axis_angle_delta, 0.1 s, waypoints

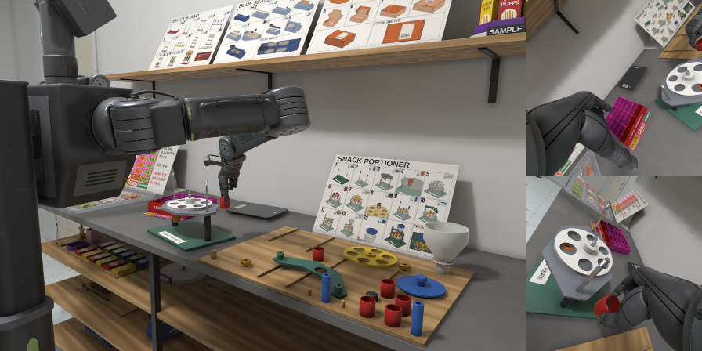R 511 -83 149, -1 0 -100, 70 72 -1, 17, tips 13 18 105, 13 57 105, 5 37 53, -8 35 47, -18 35 43. L 503 322 331, 0 0 -100, -92 39 0, 54, tips 13 6 104, 12 -85 105, 5 -36 62, -8 -34 55, -18 -32 50. Base. Camera -448 -795 420, 85 50 -16, 51 -86 1

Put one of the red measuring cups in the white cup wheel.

right position: 3.1 8.7 2.0; rotation: 0.10 -0.20 0.97 2.1; gripper: 0.1; thumb: 0.1 1.1 -0.2; index: 0.1 -0.9 -0.2; middle: 0.0 0.0 0.0; ring: -0.1 0.1 0.0; little: 0.0 0.0 0.0
left position: 0.0 0.0 0.0; rotation: -0.96 0.22 -0.14 0.7; gripper: 5.4; thumb: 0.0 0.0 0.0; index: 0.0 0.0 0.0; middle: 0.0 0.0 -0.1; ring: 0.0 0.0 0.0; little: 0.0 0.0 0.0
base: 0.0 0.0 0.0
